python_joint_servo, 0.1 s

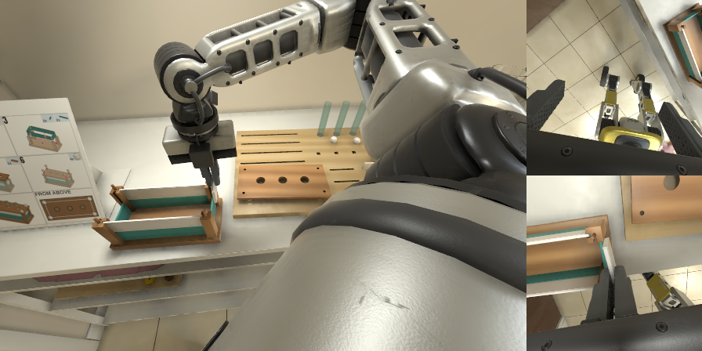R joints 108 56 -109 126 -84 81 107, 352 -202 1013, 0 0 -100, -64 -77 1, 4. L joints 145 40 -112 101 132 -98 56, 366 171 1254, 0 0 -100, 0 -100 0, 110. Torso joints 462. Base. Head -49 48. Camera 92 -59 1334, 44 -51 -74, -76 -65 0
right.servo_j([1.884, 0.973, -1.908, 2.194, -1.470, 1.414, 1.873])
right.gripper.move(0.004)
left.servo_j([2.526, 0.693, -1.955, 1.762, 2.310, -1.713, 0.982])
left.gripper.move(0.110)
torso.move(0.462)
base.move(0.000, 0.000, 0.000)
head.move(-0.858, 0.840)

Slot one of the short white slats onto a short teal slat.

right.servo_j([1.862, 0.899, -1.898, 2.149, -1.472, 1.392, 1.987])
right.gripper.move(0.000)
left.servo_j([2.526, 0.693, -1.954, 1.762, 2.311, -1.713, 0.982])
